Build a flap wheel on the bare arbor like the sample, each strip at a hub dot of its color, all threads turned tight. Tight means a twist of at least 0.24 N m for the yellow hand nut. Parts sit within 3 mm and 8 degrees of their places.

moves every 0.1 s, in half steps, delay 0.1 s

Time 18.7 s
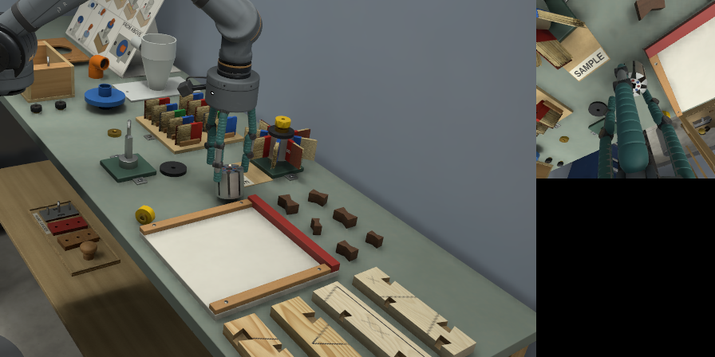C528 R497656550500600500571500430068e444556546

R500520500
R500518500
R500512500
R498510500
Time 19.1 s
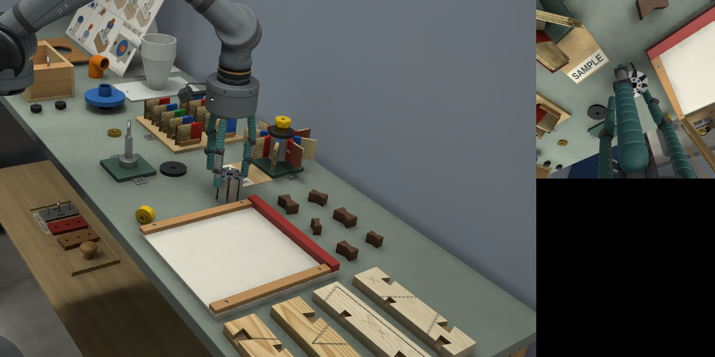C528 R497659550500600500571500430068e445557546

hold
hold
hold
R498504502500500500514
hold
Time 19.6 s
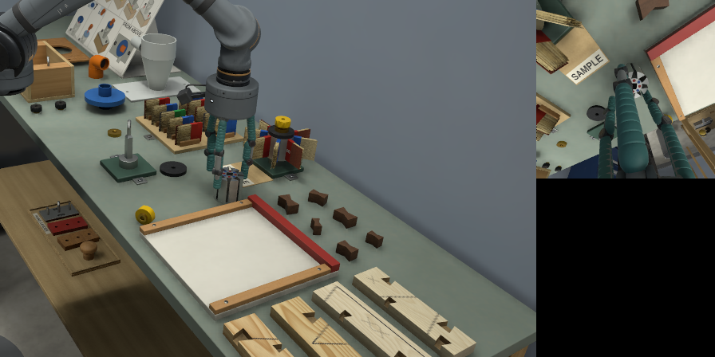C528 R497660550500600500571500430068e445557547

hold
hold
R502500498
R507502493500494502500
